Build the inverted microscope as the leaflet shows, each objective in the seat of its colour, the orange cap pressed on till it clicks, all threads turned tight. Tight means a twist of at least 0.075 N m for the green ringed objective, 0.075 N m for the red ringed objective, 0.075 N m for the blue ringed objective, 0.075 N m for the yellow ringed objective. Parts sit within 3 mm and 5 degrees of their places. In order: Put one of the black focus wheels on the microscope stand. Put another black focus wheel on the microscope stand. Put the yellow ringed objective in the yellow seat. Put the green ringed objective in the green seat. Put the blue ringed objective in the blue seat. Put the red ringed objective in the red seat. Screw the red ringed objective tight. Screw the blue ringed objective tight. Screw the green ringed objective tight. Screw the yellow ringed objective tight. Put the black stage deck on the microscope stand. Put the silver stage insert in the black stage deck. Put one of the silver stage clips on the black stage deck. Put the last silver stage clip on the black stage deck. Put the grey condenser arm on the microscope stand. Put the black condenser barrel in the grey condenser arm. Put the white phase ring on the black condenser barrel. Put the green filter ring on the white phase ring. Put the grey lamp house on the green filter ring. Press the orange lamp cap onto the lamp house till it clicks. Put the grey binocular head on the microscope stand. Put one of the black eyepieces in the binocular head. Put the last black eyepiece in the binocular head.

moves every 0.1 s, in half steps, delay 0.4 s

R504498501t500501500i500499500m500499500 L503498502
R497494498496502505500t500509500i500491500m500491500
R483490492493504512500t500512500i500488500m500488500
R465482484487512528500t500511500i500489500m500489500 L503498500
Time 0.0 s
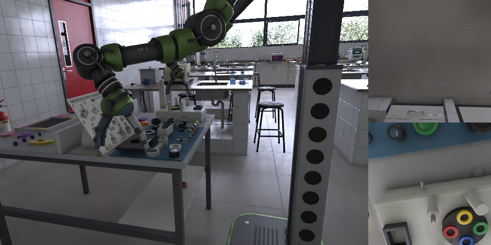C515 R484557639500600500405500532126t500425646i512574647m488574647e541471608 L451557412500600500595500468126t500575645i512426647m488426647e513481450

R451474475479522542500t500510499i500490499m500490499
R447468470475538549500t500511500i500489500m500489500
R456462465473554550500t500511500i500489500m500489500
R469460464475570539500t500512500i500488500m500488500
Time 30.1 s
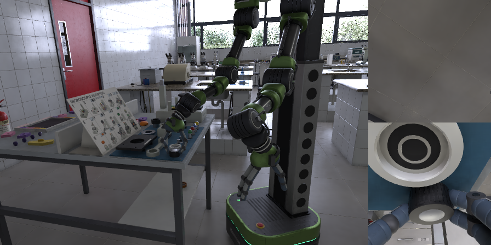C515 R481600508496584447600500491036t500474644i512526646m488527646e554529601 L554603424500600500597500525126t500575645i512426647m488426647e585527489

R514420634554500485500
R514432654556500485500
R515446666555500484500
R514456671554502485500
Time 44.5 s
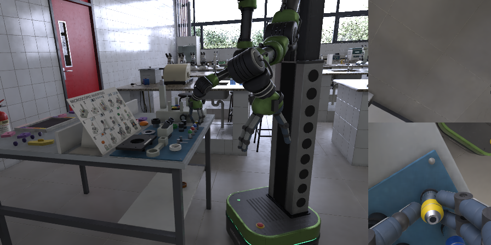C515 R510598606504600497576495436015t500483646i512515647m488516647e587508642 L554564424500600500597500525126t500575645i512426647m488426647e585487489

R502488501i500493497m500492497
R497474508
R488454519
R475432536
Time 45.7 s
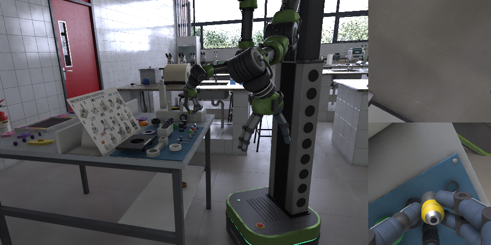C515 R501579618504600497576495436012t500485645i512514646m488515647e590508644 L554564424500600500597500525126t500575645i512426647m488426647e585487489

R429456617
R438480621
R449508624
R462532617
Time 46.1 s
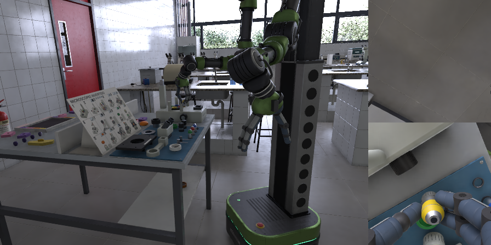C515 R489566634504600496576495436012t500485645i512514646m488515647e585508643 L554564424500600500597500525126t500575645i512426647m488426647e585487489

R470550603
R480552580
R485542554
R493526530
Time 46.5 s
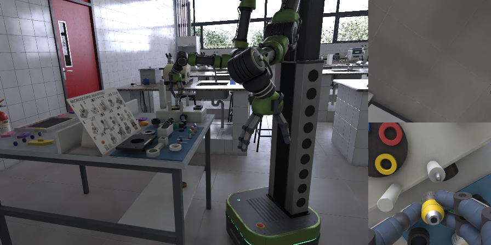C515 R479564654504600496576494436012t500485645i512514646m488515647e577507645 L554564424500600500597500525126t500575645i512426647m488426647e585487489

hold
hold
hold
hold
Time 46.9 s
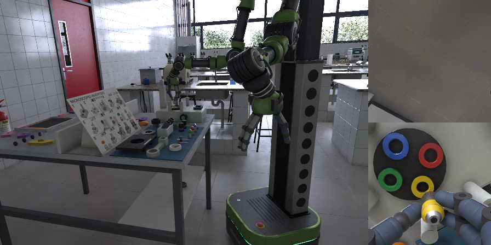C515 R476572666504600496576495436012t500485645i512514646m488515647e572506646 L554563424500600500597500525126t500575645i512426647m488426647e585487489

R502502501
R500506503
R500510503500500497500
R500512503
R502514501
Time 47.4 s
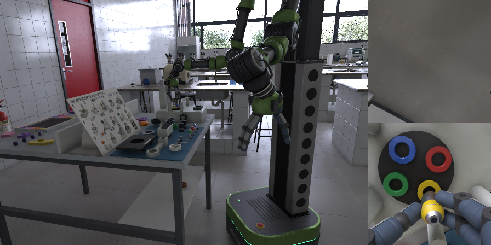C515 R475573667503600496576495436012t500485645i512514646m488515647e572506647 L554563424500600500597500525126t500575645i512426647m488426647e585487489

R502514501498500499500
R502512501
R500512503
R500510503500502500500
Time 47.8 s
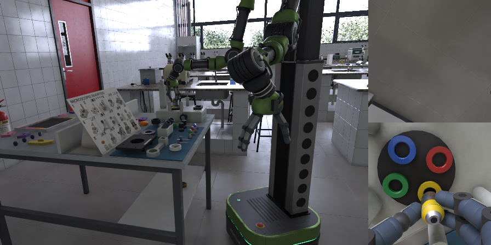C515 R475574667505600496576494436012t500485645i512514646m488515647e571506647 L554563424500600500597500525126t500575645i512426647m488426647e585487489

R500506503500512500500
R503502502500526500500
R503502502500536500500
R503502502500540500500
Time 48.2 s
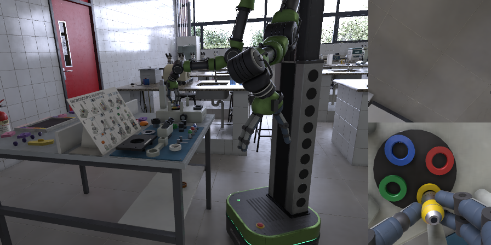C515 R475577667505600496576493436012t500485645i512514646m488515647e571506647 L554563424500600500597500525126t500575645i512426647m488426647e585487489

R503502502500540500500
R503500502500538500500
R502496501500528500500
R502494501
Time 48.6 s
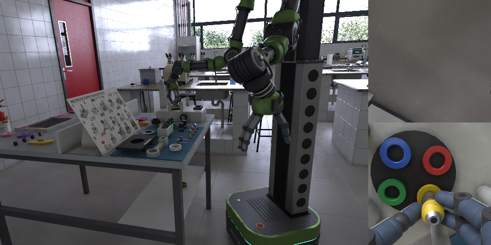C515 R475577667504600495567493426012t500486645i512514646m488515647e569505647 L554564424500600500597500525126t500575645i512426647m488426647e585487489

hold
R502494501
hold
hold
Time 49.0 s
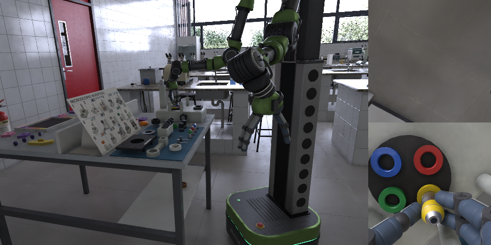C515 R475577667503600494551493414012t500485645i512514646m488515647e567505647 L554564424500600500597500525126t500575645i512426647m488426647e585487489

Rt500505498i500495498m500494498
Rt500501500i500499500m500499500
Rt500499500i500502500m500502500
Rt500498500i500503500m500503500
Rt500497500i500504500m500504500
Rt500492500i500509500m500508500
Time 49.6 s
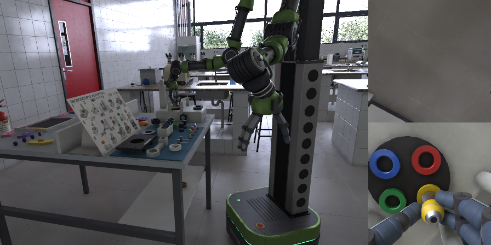C515 R475577667503600494550493414013t500484645i512514647m488516647e568505647 L554563424500600500597500525126t500575645i512426647m488426647e585487489

Rt500489500i500511500m500509500
Ri500508500
hold
hold
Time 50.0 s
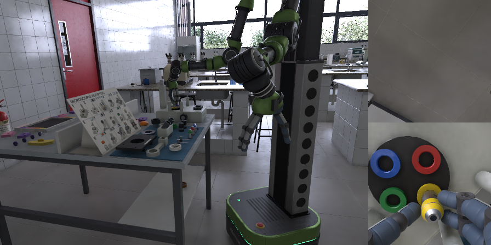C515 R475576667503600494550494414021t500481645i512519647m488520647e567505647 L554563424500600500597500525126t500575645i512426647m488426647e585487489

R502498501
R502496501
R502488501
R502474501
R503458492499500502500
R505442476499498502500
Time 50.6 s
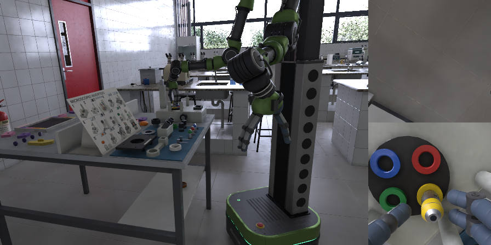C515 R475576667503600494550493414038t500472645i512527647m488527647e567505647 L554563424500600500597500525126t500575645i512426647m488426647e585487489

R509438449498496503500
R515442416498492503500
R525454391496490505500
R531468373496490505500
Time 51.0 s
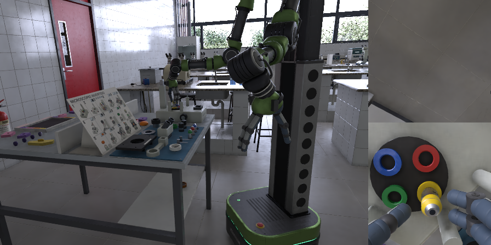C515 R475572666503600494550494414038t500472645i512527647m488527647e569505646 L554563424500600500597500525126t500575645i512426647m488426647e585487489

R537484365495490506500
R538496361495490506500
R539506362495490506500
R539512362494492505500
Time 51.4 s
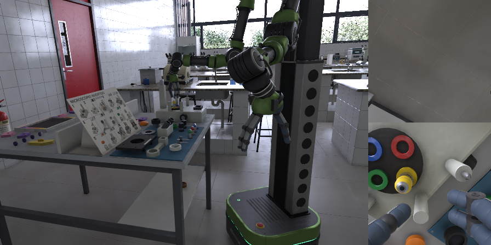C515 R478563653501600493554494416038t500472645i512527647m488527647e574506643 L554563424500600500597500525126t500575645i512426647m488426647e585487489

R541520363494492505500
R540526365494492505500
R540532365495490504500
R538536366495490504500
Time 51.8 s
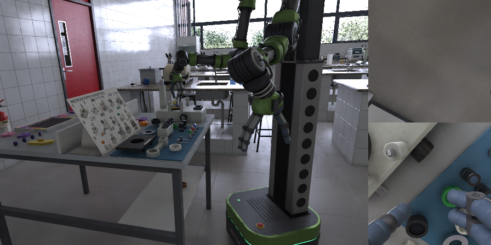C515 R483562630498600492559495419038t500472645i512527647m488527647e579507641 L554564424500600500597500525126t500575645i512426647m488426647e585487489

R540542367495490504500
R539548369494492505500
R539554372494492505500
R537558375494492505500
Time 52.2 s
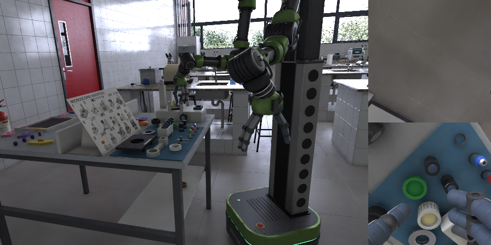C515 R489567607495599489563495422038t500472645i512527647m488527647e579507639 L554564424500600500597500525126t500575645i512426647m488426647e585487489

R535560384494490505500
R531560398495492504500
R525552421495492504500
R518540446
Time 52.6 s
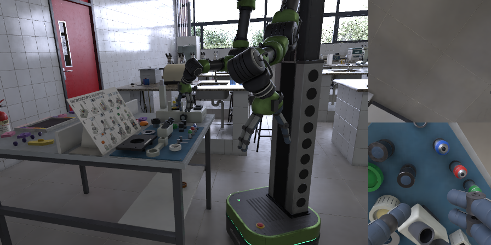C515 R495575585493599487566495425038t500472645i512527647m488527647e576506633 L554564424500600500597500525126t500575645i512426647m488426647e585487489

R510524470
R507512488
hold
hold
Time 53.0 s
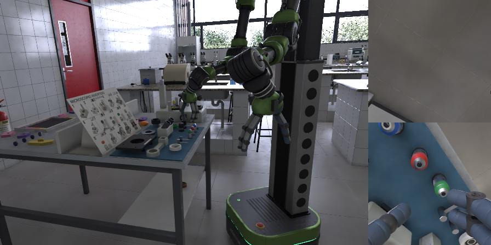C515 R499585568491598484570495429038t500472645i512527647m488527647e573504625 L554564424500600500597500525126t500575645i512426647m488426647e585487489

hold
hold
R500516503t500504501i500494500m500494500
R500534503500500503500t500504501
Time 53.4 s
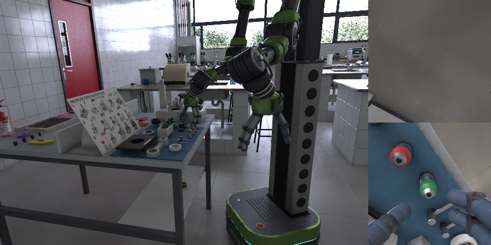C515 R500587566491598483570494429038t500472645i512527647m488527647e572504624 L554564424500600500597500525126t500575645i512426647m488426647e585487489

R500548503t500505500m500494500
R502550501t500506500i500494500m500494500
R502540501t500506500i500494500m500494500
R500530503t500506500i500494500m500494500
R502520504t500506500i500494500m500494500
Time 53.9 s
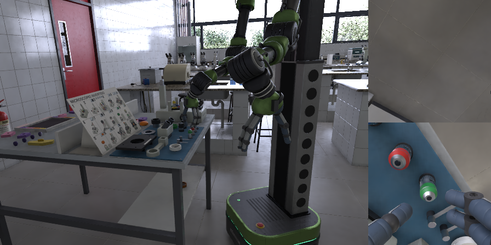C515 R500590566491598484571495429031t500475646i512522647m488523647e571503623 L554564424500600500597500525126t500575645i512426647m488426647e585487489

Rt500506500i500494500m500494500
R502504501t500503500i500494500m500494500
Rt500505498i500496498m500496498
Rt500510495i500493496m500493496
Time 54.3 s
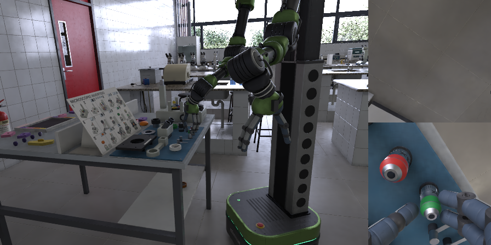C515 R500597566490598484571495429018t500481646i512516647m488516647e569502621 L554564424500600500597500525126t500575645i512426647m488426647e585487489

Rt500514493i500490495m500490495
Rt500513494
hold
R502496504
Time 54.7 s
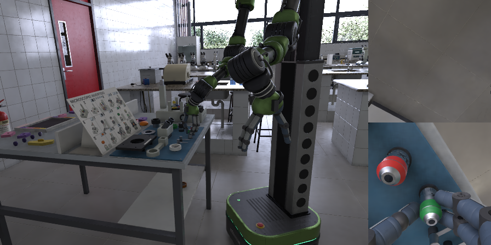C515 R500598566490598484571495429013t500484646i512514647m488514647e569502620 L554564424500600500597500525126t500575645i512426647m488426647e585487489

R502488504
R496472512500504500500
R488452526500510500500
R477430550500520500500
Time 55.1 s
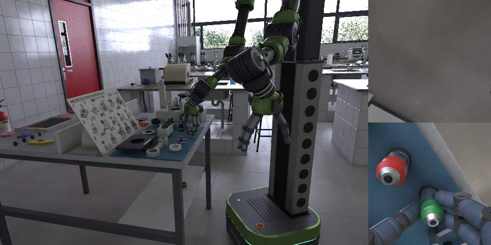C515 R500598566490598484571495429012t500485645i512514646m488514646e569502620 L554564424500600500597500525126t500575645i512426647m488426647e585487489

R466416582500530500500
R457408610499538502500
R456412632500542500500
R454418643500544500500
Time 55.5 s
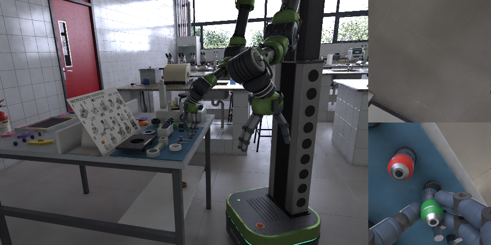C515 R498592569489598484567495426012t500485645i512514646m488514646e571504624 L554564424500600500597500525126t500575645i512426647m488426647e585487489

R454424651500544500500
R454430653500544500500
R455436656502544501500
R454442658502544501500
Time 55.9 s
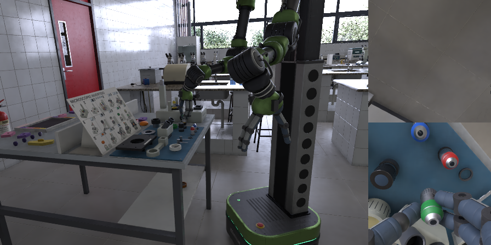C515 R491578588486598486549495413012t500485645i512514646m488514646e575506633 L554564424500600500597500525126t500575645i512426647m488426647e585487489

R453448662502544501500
R452456664502544501500
R450462665502546501500
R452470667502546501500
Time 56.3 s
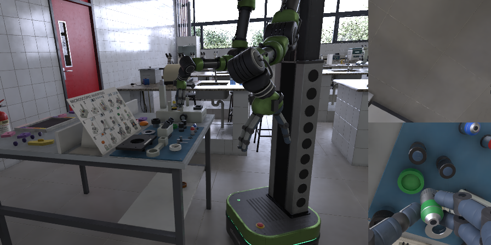C515 R484567613483598490527495404012t500485645i512514646m488514646e576507638 L554564424500600500597500525126t500575645i512426647m488426647e585487489

R452480667502548501500
R459500664502548501500
R467524660500550500500
R480548643500548500500
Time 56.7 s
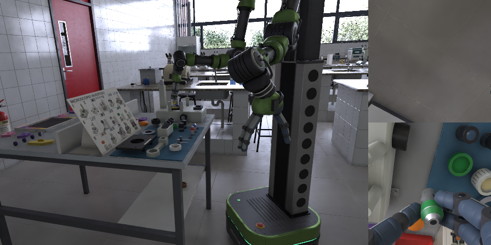C515 R476560640481598494502495400012t500485645i512514646m488514646e572506641 L554564424500600500597500525126t500575645i512426647m488426647e585487489

R491566618500544500500
R501566586501536498500
R503552555501524498500
R506532529501514498500
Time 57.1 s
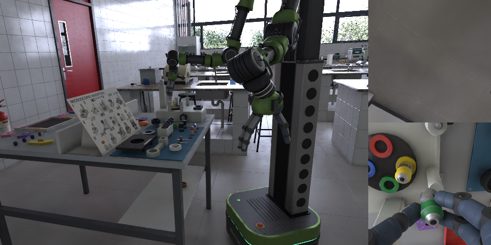C515 R470563665480598499475494403012t500485645i512514646m488514646e563504645 L554563424500600500597500525126t500575645i512426647m488426647e585487489

R503516512
hold
hold
hold
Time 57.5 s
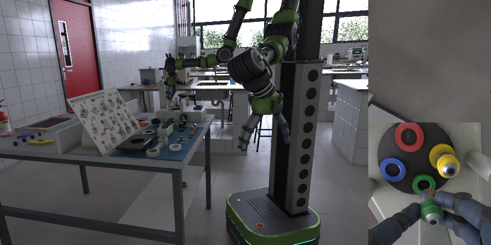C515 R470572677481598503459495409012t500485645i512514646m488514646e558502648 L554563424500600500597500525126t500575645i512426647m488426647e585487489

hold
R502504501497500500500
R500508503
R502512504496502499500
R502512504
R503512502497500500500
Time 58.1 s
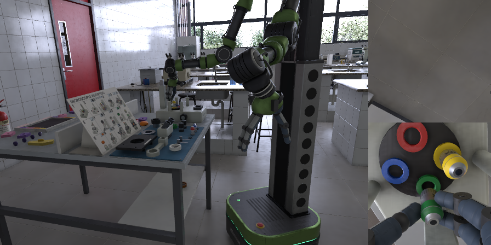C515 R470573677481598503458495409012t500485645i512514646m488514646e558502649 L554563424500600500597500525126t500575645i512426647m488426647e585487489

R502512501
R502512501t500511496i500489496m500489496
R502512501500502500500
R502508501500512500500
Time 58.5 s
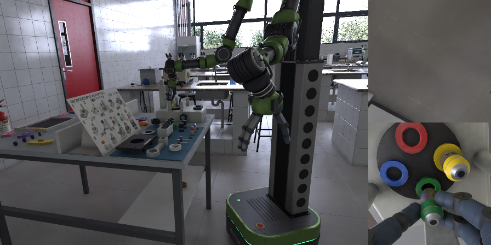C515 R470575677482598501457493410012t500485645i512514646m488514646e557502649 L554563424500600500597500525126t500575645i512426647m488426647e585487489

R502502501500524500500
R502502501500534500500
R502502501500538500500
R502502501500540500500
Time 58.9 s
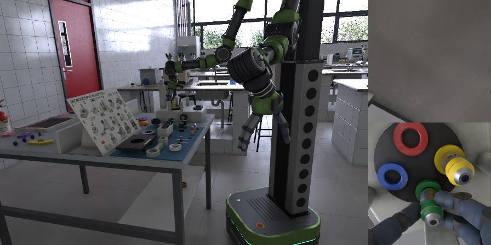C515 R470577677481598501457493410012t500485645i512514646m488513646e556502649 L554563424500600500597500525126t500575645i512426647m488426647e585487489

R502502501500540500500
R502498501500532500500
R502494501
hold
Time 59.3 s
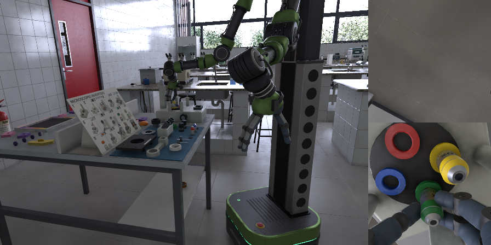C515 R470577677482598504442493419012t500485645i512514646m488513646e553500649 L554564424500600500597500525126t500575645i512426647m488426647e585487489

hold
hold
Rt500510497i500491497m500491497
Rt500504499i500496499m500496499
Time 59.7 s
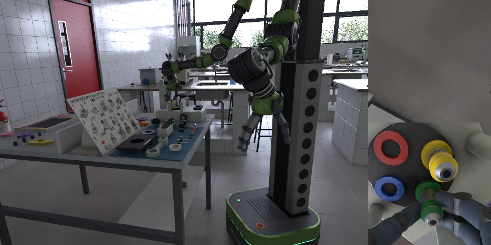C515 R470577677483598507430493429012t500485645i512514646m488513646e551499650 L554564424500600500597500525126t500575645i512426647m488426647e585487489

Rt500499500i500501500m500501500
Rt500498500i500502500m500502500
Rt500497500i500503500m500503500
Rt500496499i500504499m500504499
Rt500490500i500511500m500511500
Ri500511500m500511500
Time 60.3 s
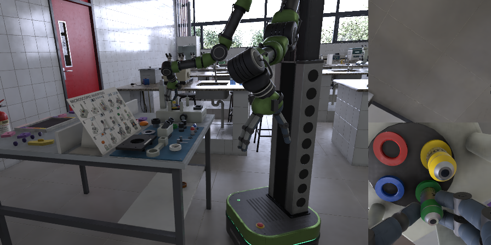C515 R470577677483598507429493430015t500483645i512515647m488515647e551499650 L554563424500600500597500525126t500575645i512426647m488426647e585487489

Ri500508500
hold
hold
R502498501t500499500
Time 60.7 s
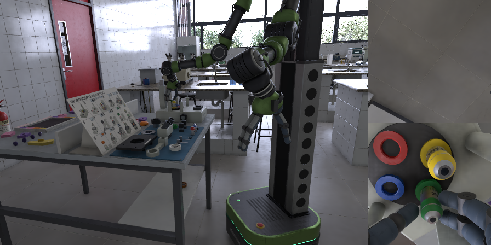C515 R470576677483598508429493430028t500477645i512522647m488521647e551499650 L554563424500600500597500525126t500575645i512426647m488426647e585487489

R502494501
R502484501
R502470501
R502454501
R503442500
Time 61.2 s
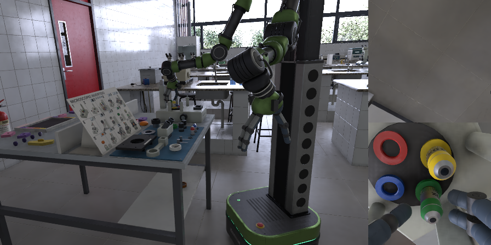C515 R470576677483598507429493430038t500472645i512527646m488527647e551499650 L554563424500600500597500525126t500575645i512426647m488426647e585487489

R508436489498490499500
R516436472497478498500
R529444442497458498500
R543456410496440495500
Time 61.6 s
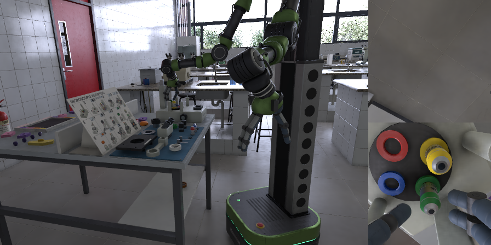C515 R470571677483598508429493430039t500472645i512527646m488527647e552500649 L554563424500600500597500525126t500575645i512426647m488426647e585487489

R558474381498424493500
R565490361496416492500
R568506351497412490500
R570518347499412492500
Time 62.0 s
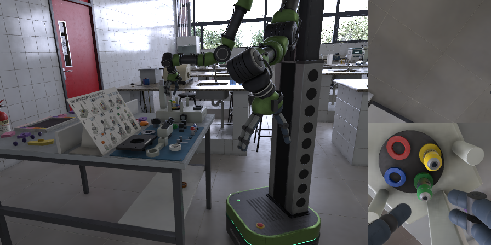C515 R473562671483598504440492420039t500472645i512527646m488528647e560503647 L554563424500600500597500525126t500575645i512426647m488426647e585487489

R570532347499412492500
R569542349499414492500
R568552351500416493500
R568560353500416493500
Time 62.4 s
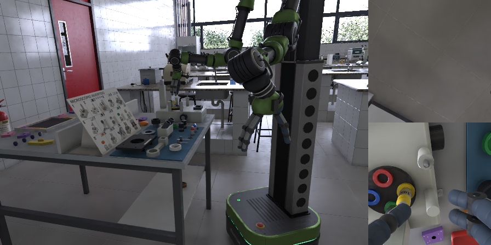C515 R482560648488599495482493402039t500472645i512527646m488528647e574506642 L554564424500600500597500525126t500575645i512426647m488426647e585487489

R567570355500418493500
R563578360503418492500
R557582375502424494500
R548578393502432494500
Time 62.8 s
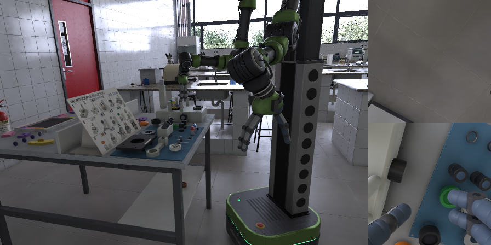C515 R493567623496600492530494405039t500472645i512527646m488528647e583507641 L554564424500600500597500525126t500575645i512426647m488426647e585487489

R535564424501448496500
R523544450500466497500
R514526475498482499500
hold
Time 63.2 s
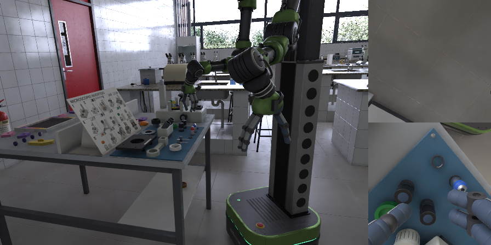C515 R503579601503600495568494427039t500472645i512527646m488528647e583507639 L554564424500600500597500525126t500575645i512426647m488426647e585487489

hold
R502500501499498502500
hold
hold
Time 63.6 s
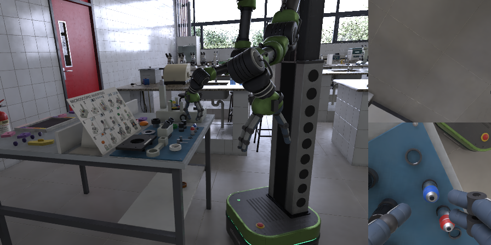C515 R507587592506600496581493442039t500472645i512527646m488528647e582507638 L554564424500600500597500525126t500575645i512426647m488426647e585487489

R500498503500500500500
R500506503t500505500i500495500m500494500
R500522503
R502538501
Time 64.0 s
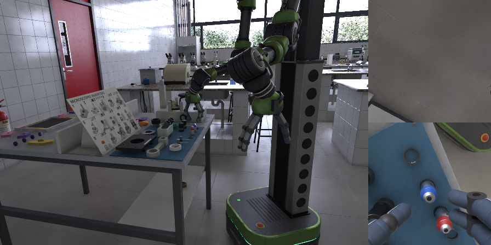C515 R507587592505600496582493443039t500472645i512527646m488528647e582507638 L554564424500600500597500525126t500575645i512426647m488426647e585487489

R502548501t500505500i500495500m500494500
R502548501t500505500i500495500m500494500
R500540503m500494500
R502528504t500505500i500495500m500494500
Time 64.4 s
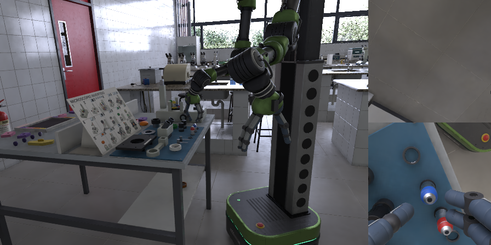C515 R507590592505600496582493443030t500476645i512523646m488523647e582507637 L554564424500600500597500525126t500575645i512426647m488426647e585487489

R503516502t500505500i500495500m500494500
R502508501i500495500m500494500
Rt500499500i500495500m500499499
Rt500503498i500498499m500496498
